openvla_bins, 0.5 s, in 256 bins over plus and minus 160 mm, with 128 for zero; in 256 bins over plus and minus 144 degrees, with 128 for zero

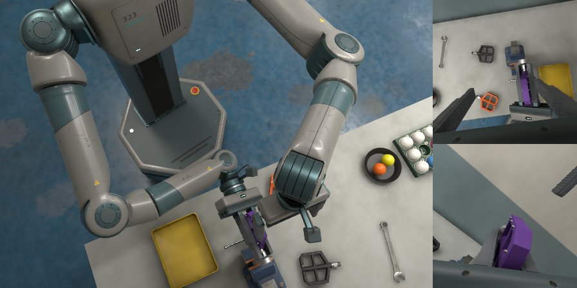R 120 281 899, 40 87 -30, -78 15 -60, 26. L 162 183 806, 9 49 86, -92 38 -12, 128. Camera 1196, 0 -31 -95

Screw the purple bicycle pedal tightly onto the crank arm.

128 128 128 132 138 125 1 128 128 128 128 128 128 254
